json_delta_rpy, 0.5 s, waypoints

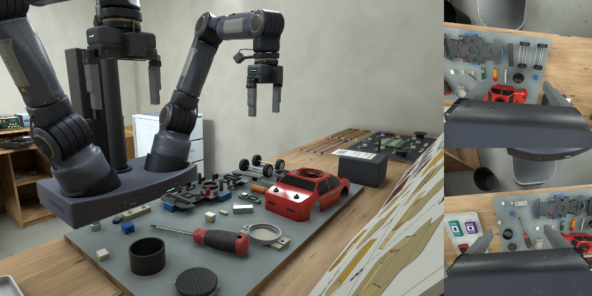R 398 -202 263, 0 0 -100, 0 100 0, 110. L 447 191 215, 0 0 -100, 0 100 0, 110. Base. Camera 881 -495 298, -64 74 -23, 76 65 -1

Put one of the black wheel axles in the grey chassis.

{"right": {"position": {"x": 9.4, "y": -38.7, "z": -101.0}, "rotation": {"roll": 0.0, "pitch": 0.0, "yaw": -5.3}, "grip": 0.53}, "left": {"position": {"x": -34.4, "y": 16.7, "z": -109.1}, "grip": 0.43}, "base": {"forward": 0.4, "left": 0.0, "turn_left": -0.1}}
